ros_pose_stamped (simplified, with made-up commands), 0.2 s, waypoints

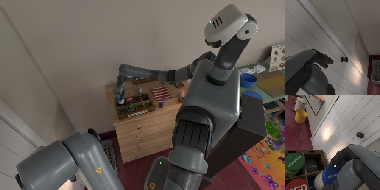R 581 -126 120, 0 1 -100, -1 100 1, 41, tips 17 17 123, 26 74 125, 6 74 124, -13 42 57. L 397 457 457, 0 0 -100, -100 0 0, 96, tips 17 13 122, 29 -106 123, 6 -107 125, -18 -107 121. Base. Camera 116 473 920, 30 -63 -72, -89 -45 2
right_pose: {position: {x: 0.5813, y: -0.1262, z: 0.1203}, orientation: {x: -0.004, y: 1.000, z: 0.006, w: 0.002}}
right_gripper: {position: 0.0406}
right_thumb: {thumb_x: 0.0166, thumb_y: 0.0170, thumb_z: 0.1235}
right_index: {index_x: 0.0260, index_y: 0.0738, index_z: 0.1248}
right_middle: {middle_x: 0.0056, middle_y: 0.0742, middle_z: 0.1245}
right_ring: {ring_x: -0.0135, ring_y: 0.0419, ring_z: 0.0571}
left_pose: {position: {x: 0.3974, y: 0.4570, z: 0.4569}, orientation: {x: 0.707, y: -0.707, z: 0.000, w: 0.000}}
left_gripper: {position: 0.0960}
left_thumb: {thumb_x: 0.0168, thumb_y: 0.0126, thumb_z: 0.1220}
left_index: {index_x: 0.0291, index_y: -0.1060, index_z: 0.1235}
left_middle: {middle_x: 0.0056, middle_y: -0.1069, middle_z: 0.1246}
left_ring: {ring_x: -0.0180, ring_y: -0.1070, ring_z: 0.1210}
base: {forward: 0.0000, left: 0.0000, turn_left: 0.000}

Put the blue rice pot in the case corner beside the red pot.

right_pose: {position: {x: 0.5816, y: -0.1261, z: 0.0990}, orientation: {x: -0.004, y: 1.000, z: 0.005, w: 0.002}}
right_gripper: {position: 0.0258}
right_thumb: {thumb_x: 0.0174, thumb_y: 0.0307, thumb_z: 0.1216}
right_index: {index_x: 0.0250, index_y: 0.0670, index_z: 0.1237}
right_middle: {middle_x: 0.0056, middle_y: 0.0663, middle_z: 0.1224}
right_ring: {ring_x: -0.0133, ring_y: 0.0415, ring_z: 0.0573}
left_pose: {position: {x: 0.3974, y: 0.4573, z: 0.4567}, orientation: {x: 0.707, y: -0.707, z: 0.000, w: 0.000}}
